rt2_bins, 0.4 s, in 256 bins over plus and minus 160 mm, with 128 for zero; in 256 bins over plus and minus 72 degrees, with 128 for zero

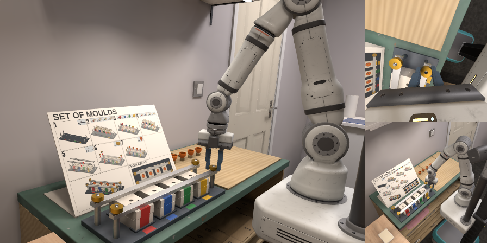R 362 101 971, 0 0 -100, -92 -39 0, 27. Base. Camera -123 848 1286, 64 -75 -18, -75 -66 6

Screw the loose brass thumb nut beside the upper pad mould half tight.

0 128 128 128 128 128 42 206 128 128 128
